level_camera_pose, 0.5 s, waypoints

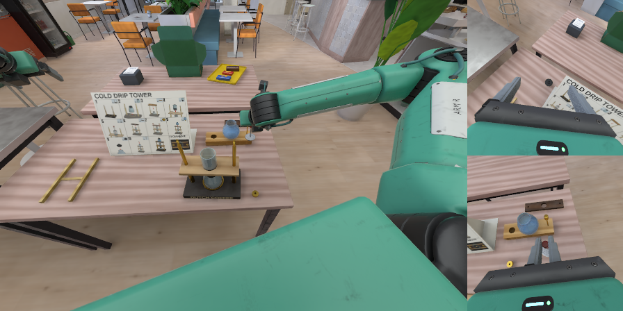R 72 389 493, -5 73 68, 100 -1 9, 14. L -650 239 524, -35 69 64, 88 1 48, 101. Base. Camera 1362, 0 77 64, 100 0 0
R518597373495573568600499509014 L338560381465569564588501548101 B500500500

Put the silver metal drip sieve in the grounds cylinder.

R487573344501573568600499500000 L337560381
